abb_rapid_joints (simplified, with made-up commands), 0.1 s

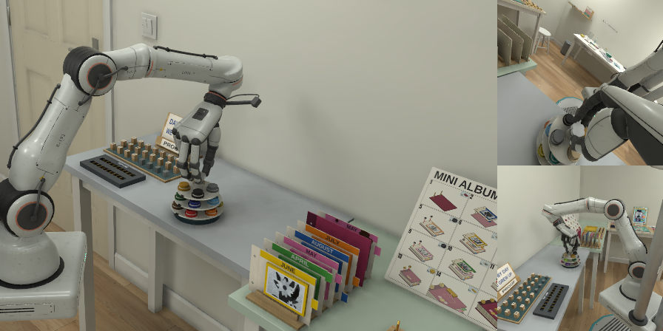R joints -30 24 78 -72 150 102, 497 181 929, 1 -1 -100, -70 -71 0, 27, tips 21 42 176, 34 89 178, 9 91 178, -15 60 79, -31 60 72. Torso joints 341. Base. Camera 333 -1245 1595, 19 90 -40, 98 -17 8
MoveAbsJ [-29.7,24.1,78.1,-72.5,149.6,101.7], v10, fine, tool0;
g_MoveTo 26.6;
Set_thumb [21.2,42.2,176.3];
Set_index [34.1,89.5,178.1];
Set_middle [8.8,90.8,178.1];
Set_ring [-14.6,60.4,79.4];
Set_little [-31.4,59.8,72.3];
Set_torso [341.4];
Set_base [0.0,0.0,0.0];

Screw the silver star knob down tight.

MoveAbsJ [-24.0,27.1,73.7,-66.3,157.7,115.0], v300, fine, tool0;
g_MoveTo 11.9;
Set_thumb [22.6,56.0,172.7];
Set_index [32.0,80.9,176.1];
Set_middle [8.3,81.9,175.1];
Set_ring [-14.9,60.8,78.9];
Set_little [-30.7,59.7,72.3];
Set_base [0.1,0.0,0.0];
